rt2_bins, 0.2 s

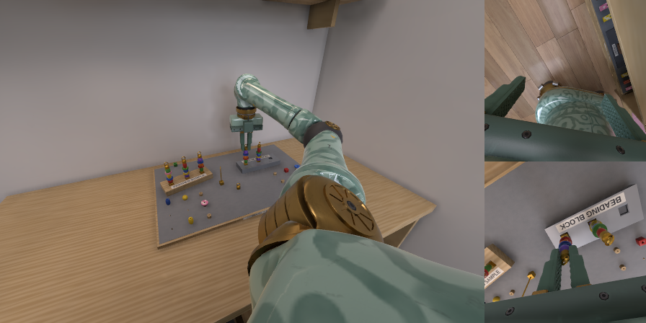R 305 -696 962, 0 -1 -100, -89 -45 0, 13. L 384 147 582, 0 0 -100, 0 -100 0, 110. Base. Head -74 32. Camera 139 -86 1286, 24 -82 -53, -96 -28 0

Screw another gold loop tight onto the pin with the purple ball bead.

0 128 128 128 128 126 45 255 128 128 128 128 128 128 0 128 128 128 128 128
